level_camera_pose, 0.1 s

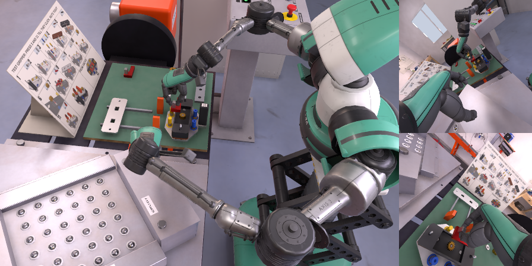R -27 832 917, 0 100 0, -100 0 8, 2, tips 14 33 124, 16 54 125, 6 45 63, -10 43 56, -22 42 51. L -66 773 637, -1 98 21, 2 21 -98, 67, tips 15 -6 125, 24 -88 126, 6 -88 125, -10 -40 66, -21 -39 59. Base. Camera 951, 5 73 68, 100 -7 0
R493708479500600500400500508002t500500500i500500500m500500500r500500500l500500500 L483693409499598521502521402067t500500500i500500500m500500500r500500500l500500500 B500500500

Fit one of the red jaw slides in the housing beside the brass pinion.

R500710473501600500400501508000t502513496i502487495 L483693409499598521502521402068l500500499
